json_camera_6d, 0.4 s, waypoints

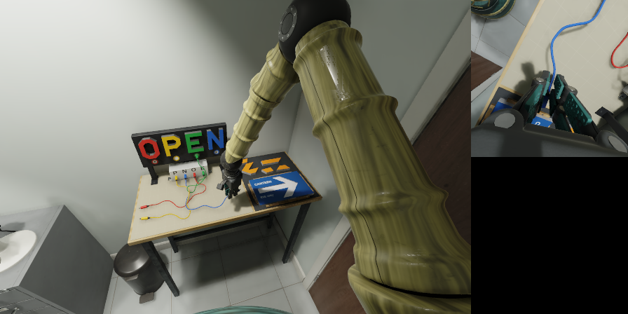R -20 171 884, -2 70 72, -56 -60 57, 11. Camera 756, 0 -79 -62
{"arm": {"position": [-0.020, 0.171, 0.884], "rotation": [-0.831, 0.386, -0.400, -0.556, -0.604, 0.572], "gripper": 0.011}}

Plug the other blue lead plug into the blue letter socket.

{"arm": {"position": [-0.047, 0.107, 0.918], "rotation": [-0.422, 0.668, -0.613, -0.904, -0.365, 0.224], "gripper": 0.000}}
